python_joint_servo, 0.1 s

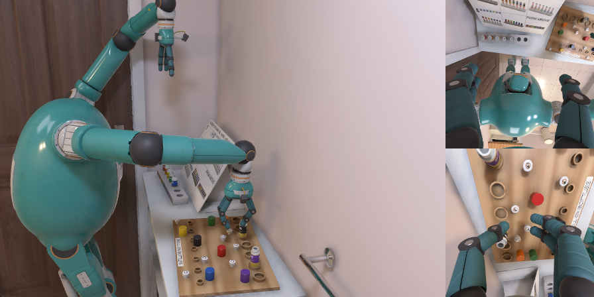R joints 82 85 -82 85 -76 82 24, 453 -455 109, -7 2 -100, -99 14 7, 33, tips 0 -26 146, 12 25 147, -12 24 147. L joints 148 37 -84 62 -42 114 -24, 340 -4 528, 0 0 -100, 0 -100 0, 126, tips 0 75 145, 12 -74 147, -12 -74 147. Torso joints 487. Base. Camera 30 -1487 723, 32 89 -32, 94 -33 3
right.servo_j([1.431, 1.480, -1.434, 1.482, -1.329, 1.429, 0.426])
right.gripper.move(0.033)
right.move_thumb(0.000, -0.026, 0.146)
right.move_index(0.012, 0.025, 0.147)
right.move_middle(-0.012, 0.024, 0.147)
left.servo_j([2.577, 0.640, -1.468, 1.077, -0.731, 1.984, -0.418])
left.gripper.move(0.126)
left.move_thumb(0.000, 0.075, 0.145)
left.move_index(0.012, -0.074, 0.147)
left.move_middle(-0.012, -0.074, 0.147)
torso.move(0.487)
base.move(0.000, 0.000, 0.000)

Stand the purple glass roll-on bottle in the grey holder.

right.servo_j([1.403, 1.444, -1.426, 1.240, -1.322, 1.462, 0.236])
right.gripper.move(0.034)
right.move_middle(-0.012, 0.025, 0.147)
left.servo_j([2.577, 0.640, -1.468, 1.076, -0.732, 1.985, -0.419])
